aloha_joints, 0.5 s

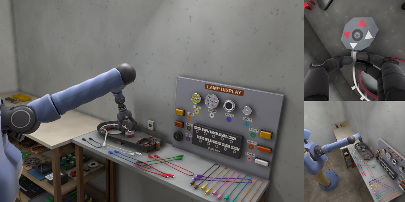R joints -25 116 3 98 -65 4 12, 622 -819 40, 4 -26 -96, -10 96 -27, 4, tips 0 -15 159, 15 13 160, -15 12 160. Torso joints 594. Base. Camera -1272 -596 832, 94 -19 -28, -19 -98 4
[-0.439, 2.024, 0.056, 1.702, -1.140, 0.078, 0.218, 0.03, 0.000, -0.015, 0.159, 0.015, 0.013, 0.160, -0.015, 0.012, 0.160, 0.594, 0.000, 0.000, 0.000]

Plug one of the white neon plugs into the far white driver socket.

[-0.418, 2.015, 0.040, 1.712, -1.147, 0.070, 0.215, 0.00, 0.000, 0.001, 0.150, 0.015, -0.003, 0.150, -0.015, -0.003, 0.151, 0.594, 0.000, 0.000, 0.000]
